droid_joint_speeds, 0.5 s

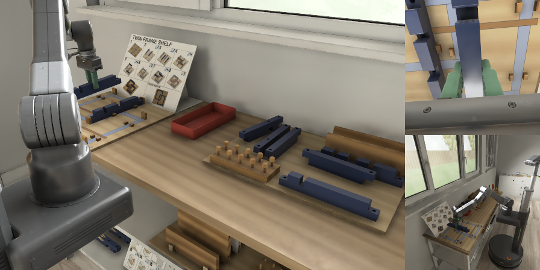R joints -55 64 44 -3 70 -124, 524 534 125, 6 0 -100, 0 100 0, 24. Torso joints 475. Base. Camera -297 -736 609, 69 57 -44, 64 -77 0

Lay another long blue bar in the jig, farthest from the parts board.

[0.01, -0.02, 0.02, 0.00, -0.01, -0.01, 1.00, 0.000, -0.003, 0.210, -0.004]
